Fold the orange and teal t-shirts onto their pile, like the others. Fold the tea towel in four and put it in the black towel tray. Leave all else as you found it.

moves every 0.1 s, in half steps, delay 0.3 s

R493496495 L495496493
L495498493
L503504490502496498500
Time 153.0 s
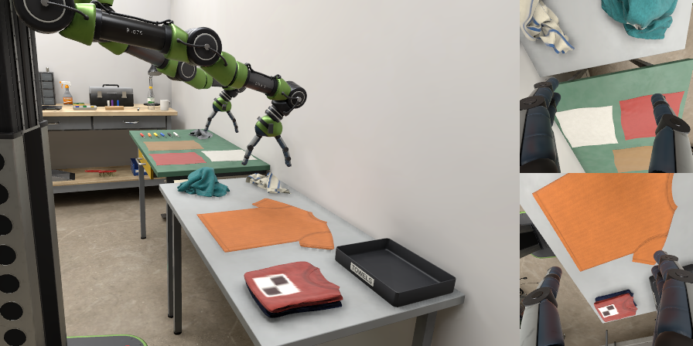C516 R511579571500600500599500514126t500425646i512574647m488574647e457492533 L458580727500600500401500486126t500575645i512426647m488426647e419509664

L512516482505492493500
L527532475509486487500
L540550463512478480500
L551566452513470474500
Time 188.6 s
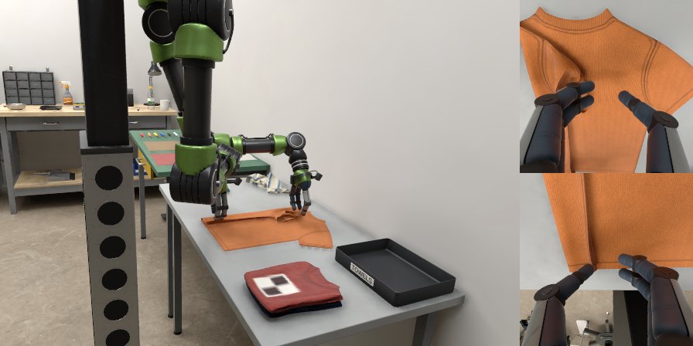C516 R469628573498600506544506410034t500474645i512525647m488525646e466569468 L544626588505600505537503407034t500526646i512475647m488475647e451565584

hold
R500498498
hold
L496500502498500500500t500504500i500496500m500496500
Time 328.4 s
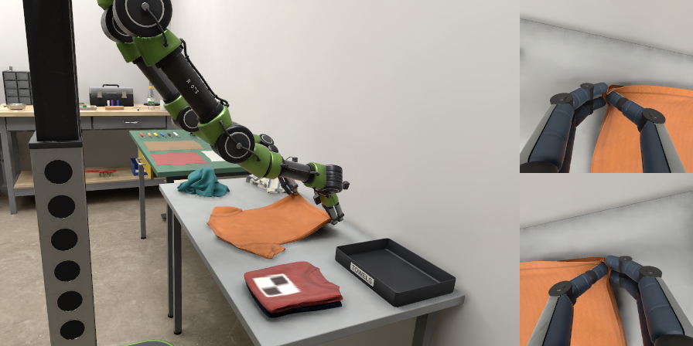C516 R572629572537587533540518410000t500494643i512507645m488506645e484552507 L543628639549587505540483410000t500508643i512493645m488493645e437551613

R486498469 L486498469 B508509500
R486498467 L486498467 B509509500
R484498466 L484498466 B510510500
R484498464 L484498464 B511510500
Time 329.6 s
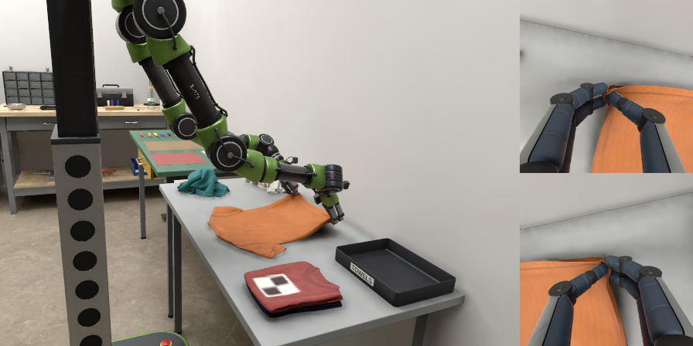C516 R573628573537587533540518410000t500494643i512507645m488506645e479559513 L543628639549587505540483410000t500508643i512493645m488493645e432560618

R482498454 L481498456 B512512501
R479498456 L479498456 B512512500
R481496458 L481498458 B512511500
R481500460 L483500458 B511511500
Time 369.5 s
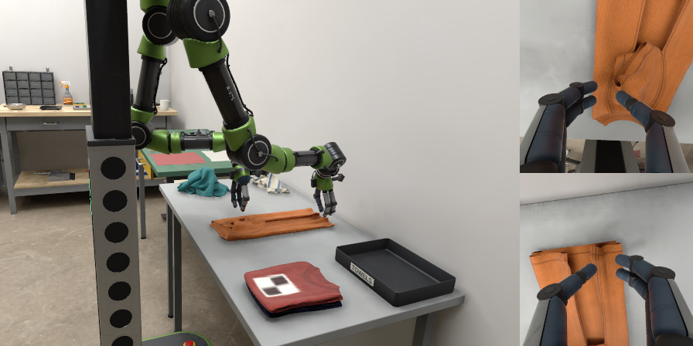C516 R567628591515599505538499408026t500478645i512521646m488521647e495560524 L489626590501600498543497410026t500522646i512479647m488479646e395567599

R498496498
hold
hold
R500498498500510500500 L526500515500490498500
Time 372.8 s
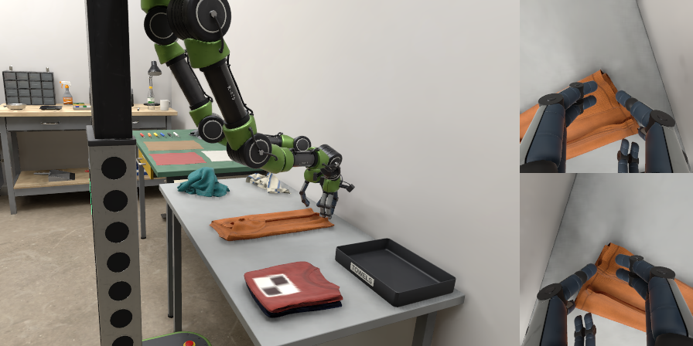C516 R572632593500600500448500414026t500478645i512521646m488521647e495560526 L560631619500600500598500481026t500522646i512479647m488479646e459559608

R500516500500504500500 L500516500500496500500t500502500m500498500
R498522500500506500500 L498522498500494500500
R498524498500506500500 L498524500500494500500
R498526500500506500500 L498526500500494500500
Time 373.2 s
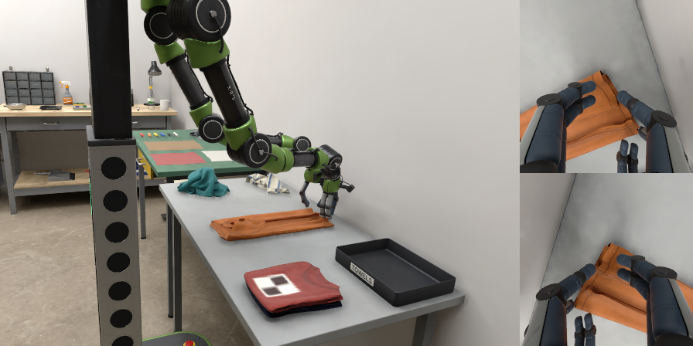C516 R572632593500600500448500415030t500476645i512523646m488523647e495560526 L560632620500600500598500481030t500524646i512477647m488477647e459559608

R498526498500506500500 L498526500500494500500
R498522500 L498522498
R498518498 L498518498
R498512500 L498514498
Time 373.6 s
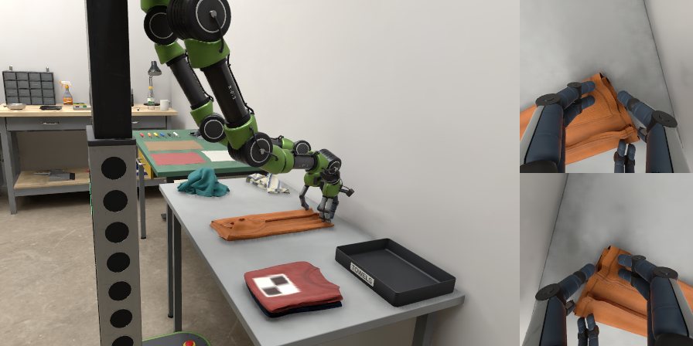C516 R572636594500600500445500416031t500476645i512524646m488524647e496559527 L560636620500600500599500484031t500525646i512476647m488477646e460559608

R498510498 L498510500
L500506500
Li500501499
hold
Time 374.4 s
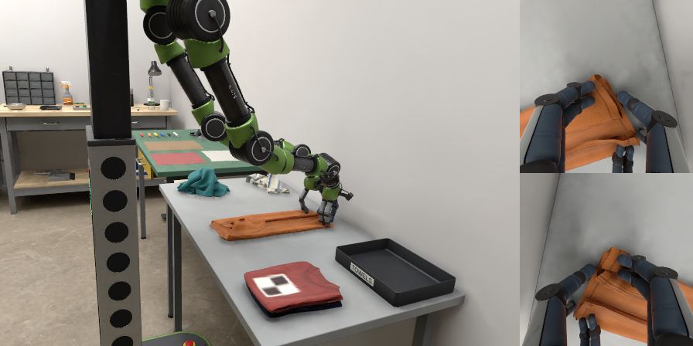C516 R572639594500600500444500417030t500476645i512523646m488523646e497558528 L561639619500600500599500486031t500525646i512476646m488477646e462558608

R498504496t500504499i500497499 L496504500t500496499i500501500m500501500
R495504495t500503500i500497500 L492504501t500497500i500502500m500502500
R495504493t500501500i500499500m500499500 L490504501t500498500m500501500
R493504493t500505498i500496499m500496499 L488502501t500495498i500505499m500504499
R493504493t500511496i500492498m500492498 L488502501t500489496i500508498m500508498
R493504491t500512496i500491498m500492498 L488502501t500488496i500509498m500508498
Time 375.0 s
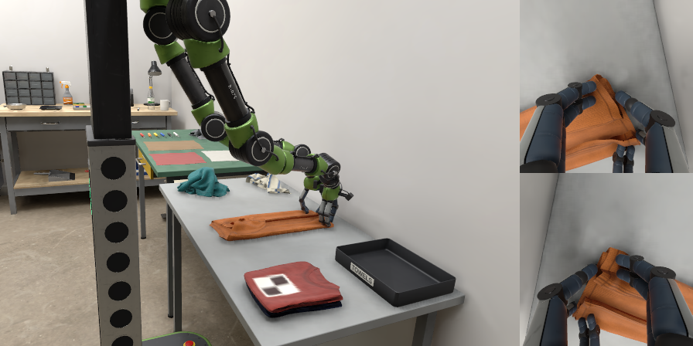C516 R572639593500600500444500417025t500479645i512521646m488521646e497558527 L560639620499600500599500486026t500521645i512478646m488478646e462558608

R493502491m500493499 L490502499m500507499
R493502491t500505499i500495499m500495499 L490500499t500495499i500506499m500505500
R493500491t500504499i500496499m500496499 L490500499t500496499i500505499m500504499
R493500493i500496500m500497500 L490500501i500504499m500504499
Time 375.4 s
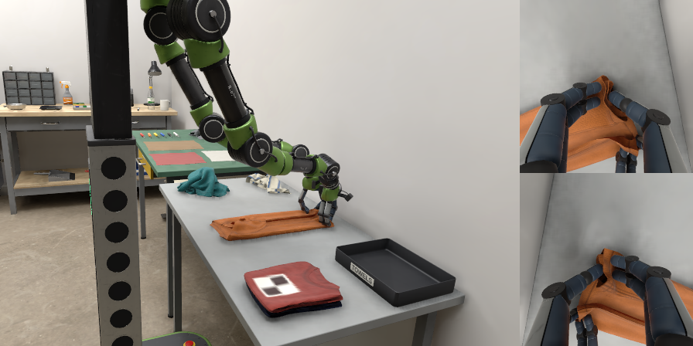C516 R571640592500600500444500417007t500489642i512513644m488514644e496559527 L559640620500600500599500486008t500511642i512486644m488486644e460559608

Rt500503499m500497500 L492500501t500497500i500504500m500504500
Ri500497499 Lt500497500
Rt500504499i500496499m500497500 Lt500496499m500503500
Rt500505499 Lt500495498i500504499m500504499
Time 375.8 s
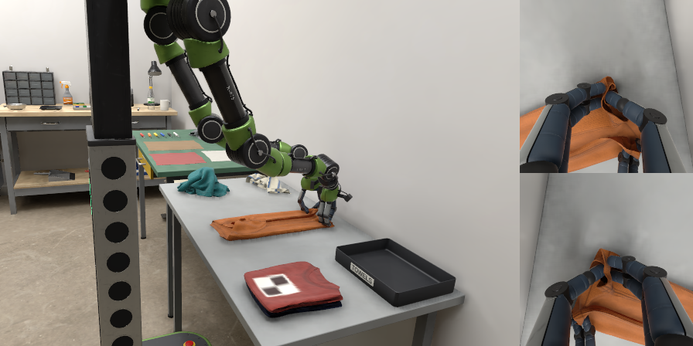C516 R571640591500600500444500417001t500492641i512510644m488510643e495560525 L558640620500600500599500486000t500507641i512490643m488490643e458560608

Lt500494498
Rm500497499 Li500504499
Rt500506498i500495498m500496499 Lm500504499
Li500505499
Lt500494498m500505499
hold
Li500505498
Lt500493497m500505498
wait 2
R491488495 L491488495500500498500
R483476492504498498500 L483476492500502496500
R476466489 L476466489499502494500
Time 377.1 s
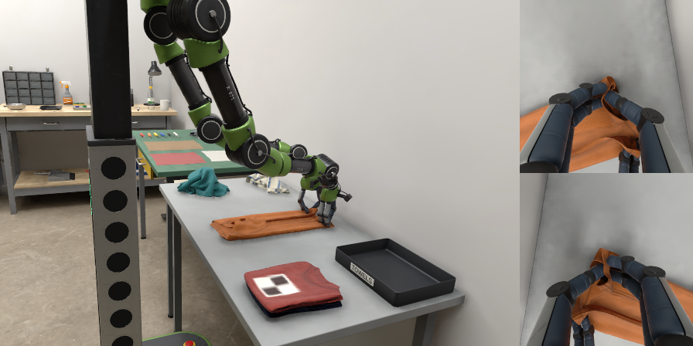C516 R570640591500600500444500417000t500492642i512509644m488509644e495560525 L557640620500600500599500486000t500506643i512492645m488492645e458560608

R475458489505498495500t500506498 L475458489499502492500m500506498
R472456487506498497500m500495498 L474456487497502492500i500505498
R475456489508496497500i500494498 L475456489497504492500
R475458489 L475458489497504494500
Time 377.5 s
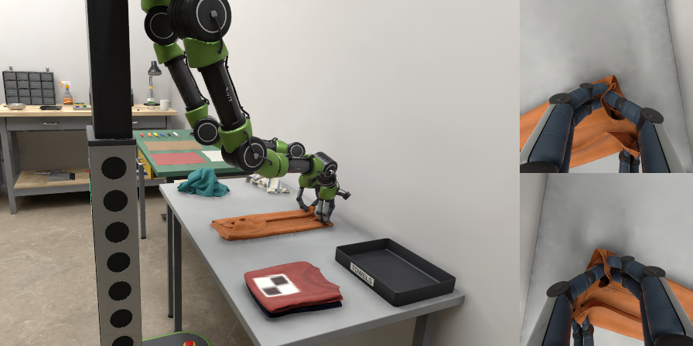C516 R568637590501600502445502417000t500492642i512509644m488509645e492562523 L555637619502600499599498485000t500506643i512493645m488492645e454562607

R477462491506496497500t500507497 L475462489497504494500
R483470492 L483470492
Rm500494498
R494492497502500500500
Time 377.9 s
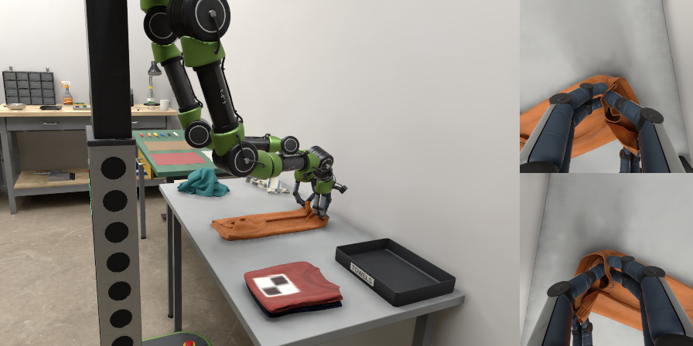C516 R565630588502600505446506416000t500492643i512509645m488509645e486564519 L552630617506600498598494483000t500506643i512493645m488492645e447564606

R498498498
hold
hold
hold
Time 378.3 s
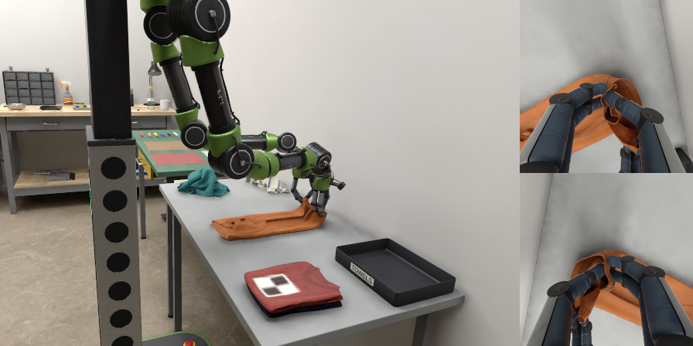C516 R563627588503600507447507416000t500492643i512509645m488509645e483565517 L550627617507600497598493483000t500506643i512493645m488492645e444565606

R485486494502498498500 L483486494500500498500
R470472487504498498500 L470474487500502496500
R459462481505498495500 L458462483499502494500
R453458479505498495500 L453458479499504492500
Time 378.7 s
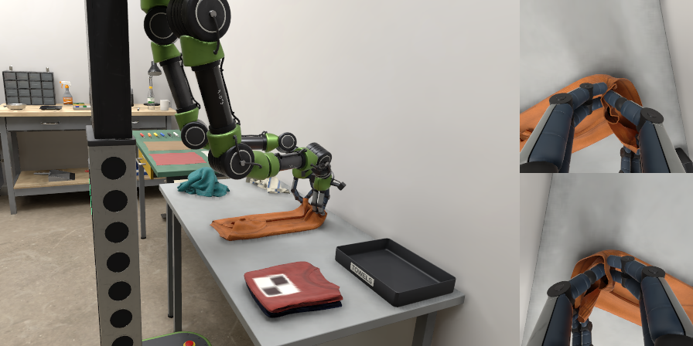C516 R563627588503600507447507416000t500492643i512509645m488509645e483566516 L550627617507600497598493483000t500506643i512493645m488492645e444565606

R453458477505496495500 L453456479499504492500
R453458479505496495500 L453458479499504492500
R453458479505496495500 L453458481499504492500
R455456479505496495500 L453458481499504492500
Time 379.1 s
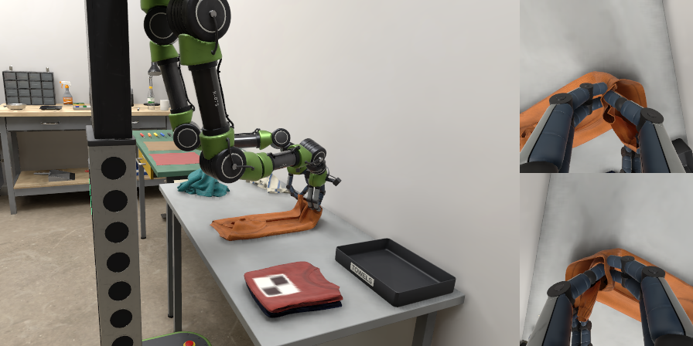C516 R557622585505599510448511415000t500492643i512509645m488509645e478567512 L544622614510599497598489481000t500506643i512493645m488492645e437567605

R455456479505496495500 L453456481
R455458479506496497500 L455458481499502494500
R466470484 L466470486
hold
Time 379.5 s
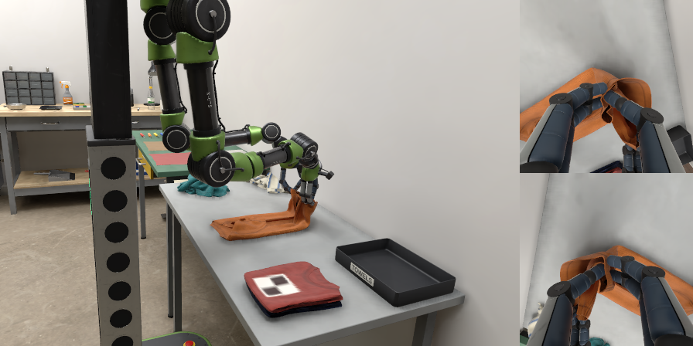C516 R551616582508599513450515415000t500492643i512509645m488509645e471569507 L538616611514599496597485479000t500506643i512493645m488492645e428569603

hold
hold
hold
L498498498
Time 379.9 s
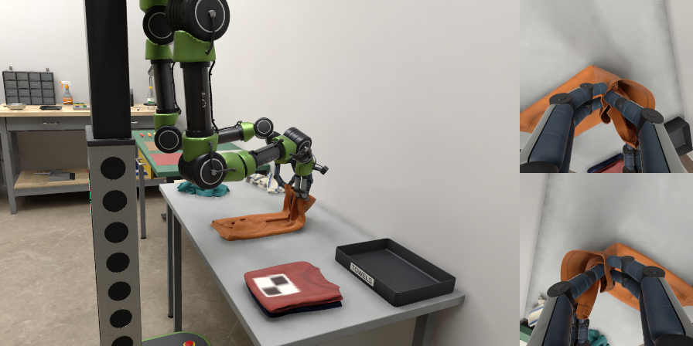C516 R546611580508599515452517414000t500492643i512509645m488509645e466569503 L533611609517599496596483479000t500506643i512493645m488492645e422569602

hold
hold
hold
hold
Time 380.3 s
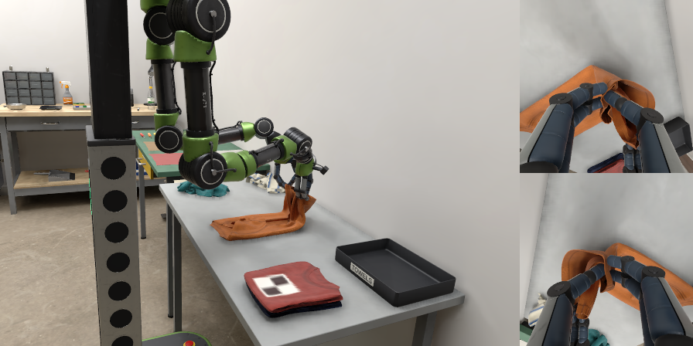C516 R546611580508599515452517414000t500492643i512509645m488509645e466569503 L533611609516599496596483479000t500506643i512493645m488492645e422569602

hold
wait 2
B497500500
B487500500
B473500500
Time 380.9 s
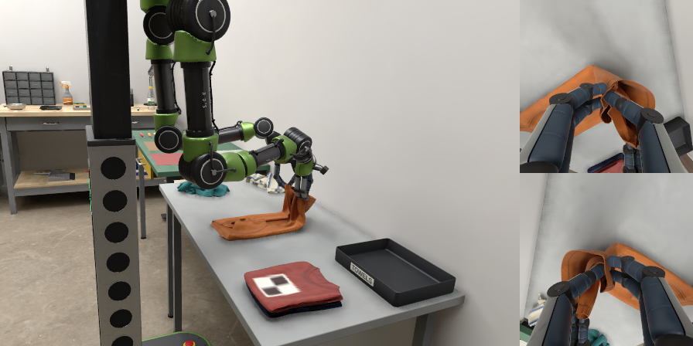C516 R546611580508599515452517414000t500492643i512509645m488509645e466569503 L533611609516599496596483479000t500506643i512493645m488492645e422569602

L492494497502500498500 B458500500
B447500500
R489494495502500498500 B439500500
L496498498 B436499500
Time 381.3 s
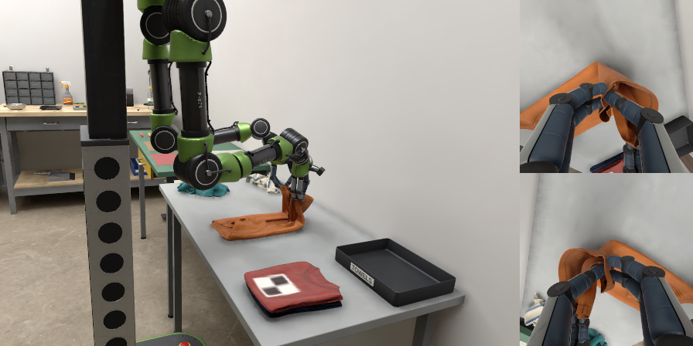C516 R541612578508599515451516414000t500492643i512509645m488509645e461569501 L528612607516599496596484479000t500506643i512493645m488492645e417569600

B436499500
B440500500
B448500500
B459500500
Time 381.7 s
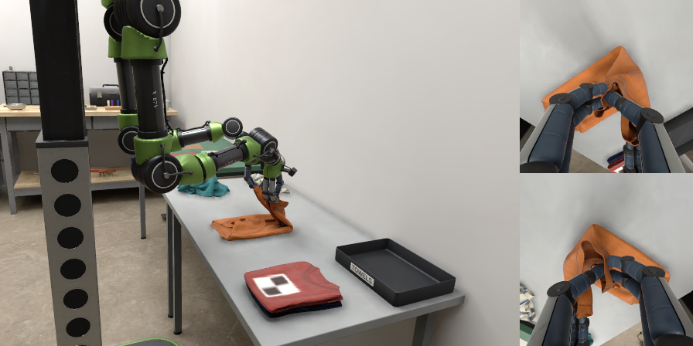C516 R516611566509598515452518414000t500492643i512509645m488509645e439569491 L503611596517598496596482479000t500506643i512493645m488492645e395569590

B472500500
B486500500
hold
hold
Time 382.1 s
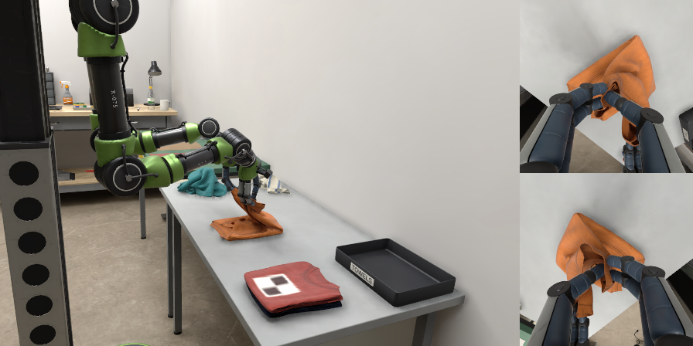C516 R498611558509598516452518414000t500492643i512509645m488509645e419569482 L484611588517598497596482479000t500506643i512493645m488492645e376569581

hold
hold
hold
hold
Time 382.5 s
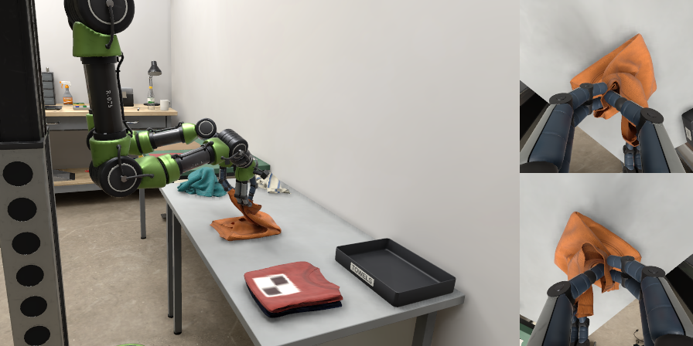C516 R497611558508598515452518414000t500492643i512509645m488509645e416569481 L484611587517599496596483479000t500506643i512493645m488492645e372569579

hold
R500500500
hold
hold
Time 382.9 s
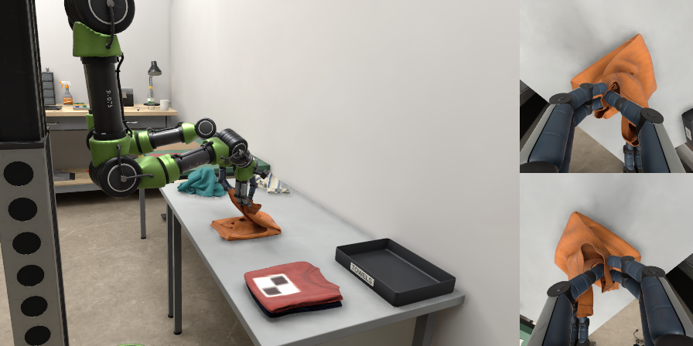C516 R496611558509598515452518414000t500492643i512509645m488509645e416569480 L483611587517598496596483479000t500506643i512493645m488492645e372569579

hold
hold
R485512494501500494500 L485512496503500496500
R476528489503498490500 L475528491505502489500
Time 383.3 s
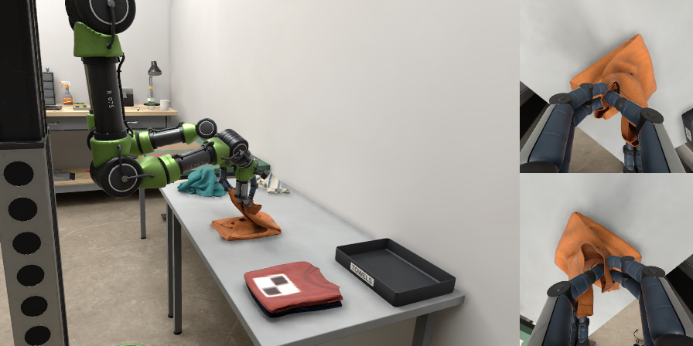C516 R497611558508598515452518414000t500492643i512509645m488509645e416569480 L484611587517599496596483479000t500506643i512493645m488492645e372569579

R466540482504498485500 L464540488507502487500
R461544480506498483500 L458544487508502485500i500505498
R459546479508498483500 L456546485508502483500
R459548481508498483500 L458548485508502483500
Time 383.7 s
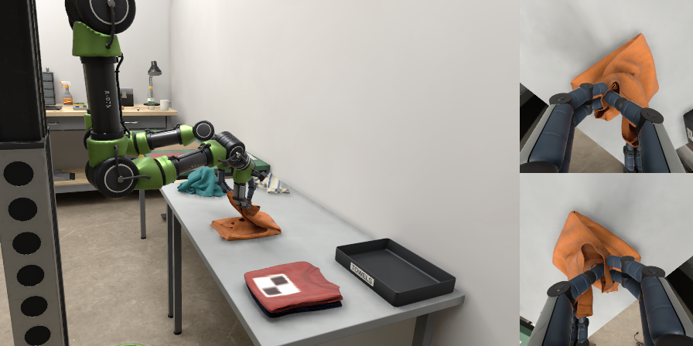C516 R495614557511598516452519414000t500492643i512509645m488509645e414569479 L482613587519598498596481478000t500506643i512493645m488493645e370569579

R466546482506498485500 L462546488506502485500
R472542483505498487500 L469542490507502487500
R476540487505498489500 L473540491505502489500
R476538487503500492500 L475538491505502491500
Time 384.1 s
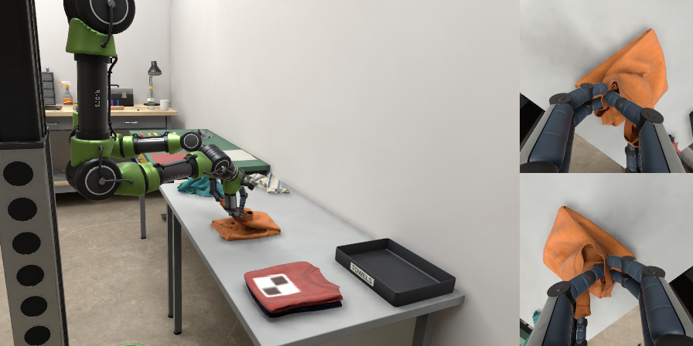C516 R489621554520596520455527415000t500492643i512509645m488509645e406569472 L476621584528596502593474476000t500506643i512493645m488493645e359569578

R476538487503500492500 L475538493505500491500
R476536487503500490500 L475536493505500491500
R478538486505500489500 L475538493505500491500
R478536488505500491500 L477536491503500492500
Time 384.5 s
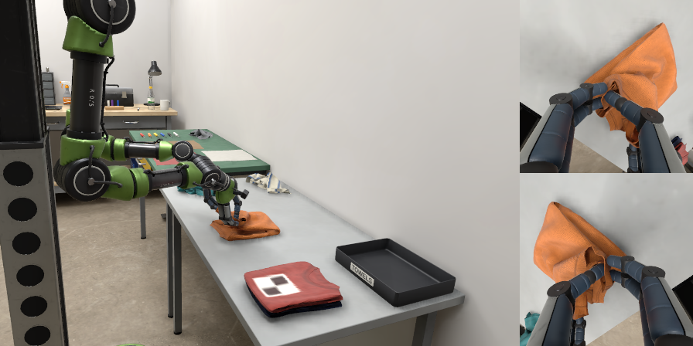C516 R486627552525594522458531415000t500492643i512509645m488509645e401568468 L472627583533594504592469474000t500506643i512493645m488493645e353568577

R485526492503500494500 L483526494
L489516495502500496500
hold
R498502498
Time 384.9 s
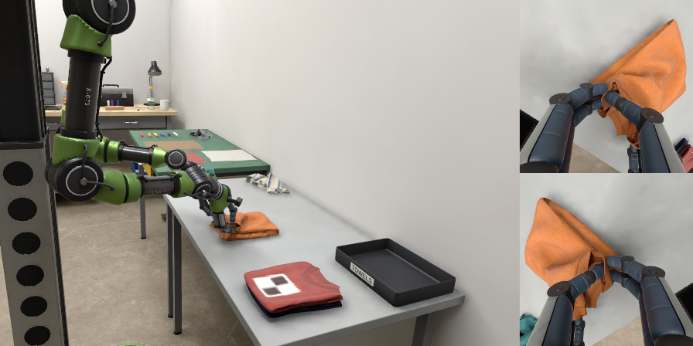C516 R483633550529593524459535416000t500492643i512509645m488509645e399567464 L468633582537593506590466474000t500506643i512493645m488493645e348567577

R498500498
L498498500
Rt500506498m500495499
R494500497t500504499i500496499m500497499 L494500499t500497499i500503499m500503499
R491502495 L490502497t500505501i500497501m500497501
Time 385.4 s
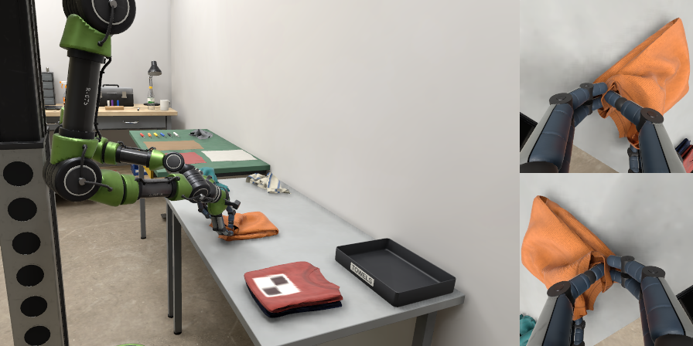C516 R482634550530592524460535416000t500492643i512509645m488509645e398567463 L468634582538592507590465473000t500506643i512493645m488493645e347567577

R487504491t500501500i500499500m500499500 L485504496t500510503i500493502m500493502
R487504490t500495501i500503501m500504501 L483504496t500510503i500492502m500492502
R486502488t500490502i500508501m500509501 L482502498t500510502i500491501m500492501
R486502488t500492502i500506501m500506501 L482502498t500505500i500495500
R486500488t500491501i500509501m500509501 L480502498t500506500i500494500m500494500
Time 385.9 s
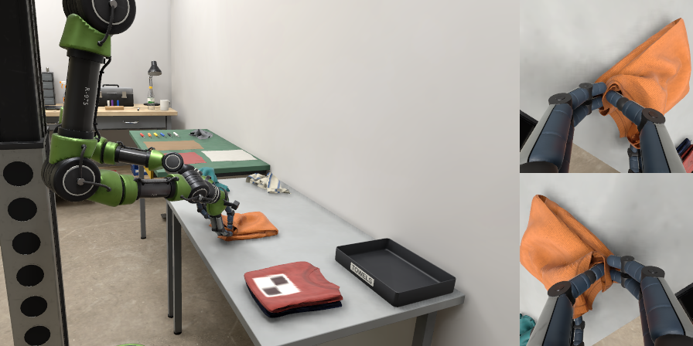C516 R481634549530592524460535416001t500492644i512509645m488509645e397567463 L467634582538592507590465473003t500510644i512490645m488490645e346567577

R486500488t500495500i500505500m500504500 L482500498t500503500m500496500
R484500488t500494500i500507500m500506500 L481500496t500505500i500495500m500495500
R482500488t500497500i500504500 L479498496i500496500m500496500
R478498486t500496500i500504500m500504500 L477498495t500503500
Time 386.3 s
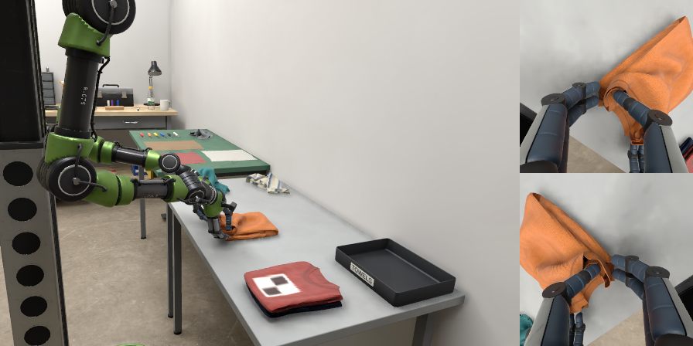C516 R479635547530592524460535416017t500482646i512516646m488517646e396566461 L464635581538592507590465473020t500519645i512482646m488482647e344566577

R476494487t500497500i500503500m500504500 L475494493t500503500i500497500m500497500
R474488487 L473488491t500502500
R476480487t500498500i500503500m500503500 L473480489t500502500i500498500m500498500
R478472486i500502500 L475472491
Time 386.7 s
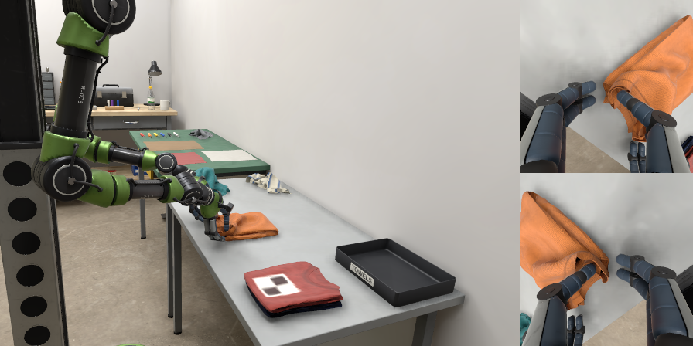C516 R477635546530592524460535416029t500476646i512523647m488522646e394565459 L461635581538592507590465473030t500524646i512477646m488477647e341565577

R483466490m500501500 L481466492i500499500m500499500
R487472493t500499500 L487472495
R494482497
hold
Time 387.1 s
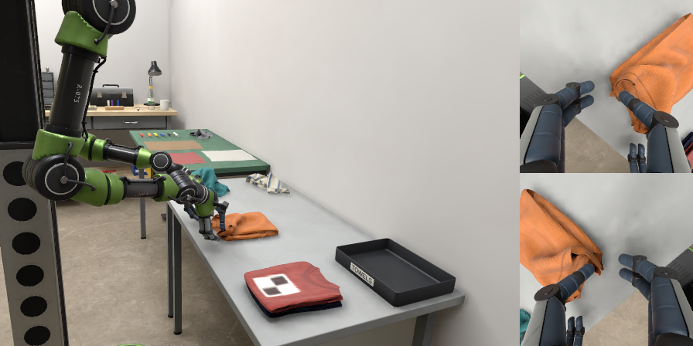C516 R473632544530592524460535416035t500474646i512526647m488526647e391564456 L457632580538592507590465473035t500527646i512475647m488475647e337564578

L498496500
hold
hold
R507486511498500504500t500496500i500504500m500504500 L514488498497500504500t500501500i500499500m500499500
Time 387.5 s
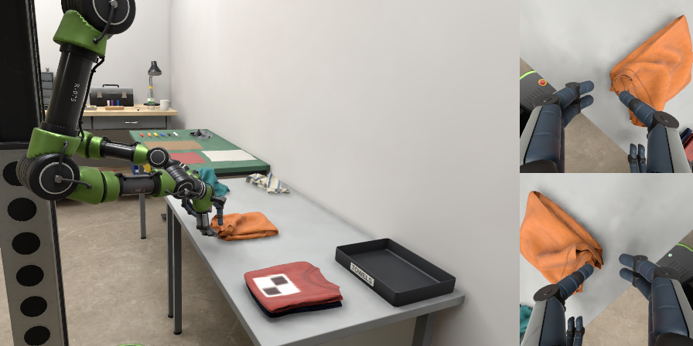C516 R472629543530592524460535416036t500473646i512526647m488526647e390563454 L456629579538592507590465473035t500527646i512474647m488474647e335563578

R517474522497502508500 L528478499495498509500
R528462533495504513500 L542468499493496513500
R532460534494504517500 L548468500492496515500
R532470532494506519500 L549476502490494517500
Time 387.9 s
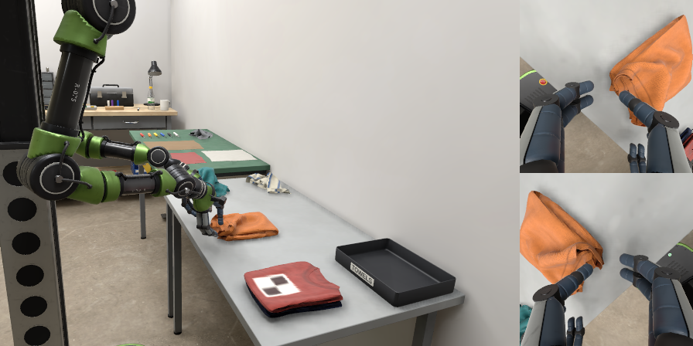C516 R472628543529593524459535416040t500471646i512528647m488528647e390563454 L456628579537593506590465474036t500527646i512474647m488474647e335563578

R530482529494506521500 L545486505490494517500
R527492527492506521500 L543496507488494520500
R525498523492506521500 L539502507490494519500
R518510516 L527514505492494515500
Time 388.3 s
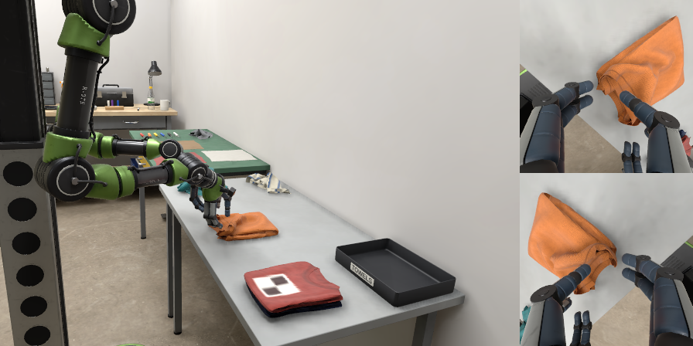C516 R477623549522595521455529416044t500469646i512530647m488530647e395566460 L463624579530595502593472477037t500528646i512473647m488473647e343566578

R509526507497504508500 L514526502
R500538502498502504500 L502536500
R496540498 L496538498
R491536495 L492534497
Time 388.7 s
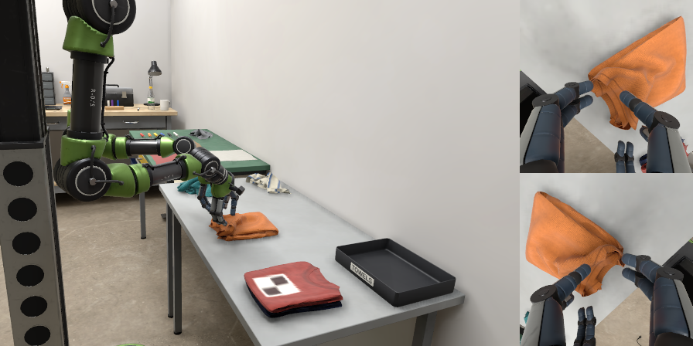C516 R480624552513598517450521416044t500469646i512530647m488530647e402568467 L469625580521598498596479482037t500528646i512473647m488473647e354568578

R491532491 L490528497
R489528489 L486524500
R489528489 L486522500
R486526488 L484522500
